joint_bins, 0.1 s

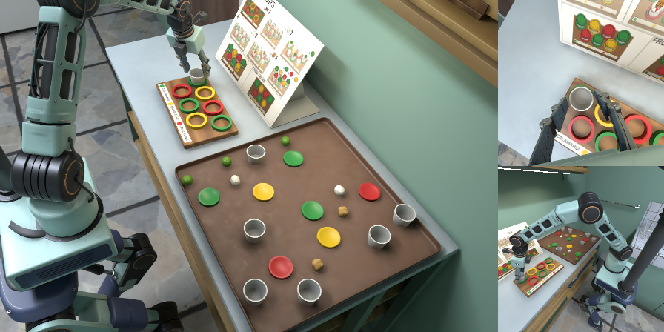R joints -56 39 -21 87 20 40 -13, 511 419 78, 23 19 -95, 65 -76 1, 62. Torso joints 289. Base. Camera 135 -652 918, 31 57 -76, 89 -45 4

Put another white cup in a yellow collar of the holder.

128 123 126 130 125 130 129 132 128 128 128 128
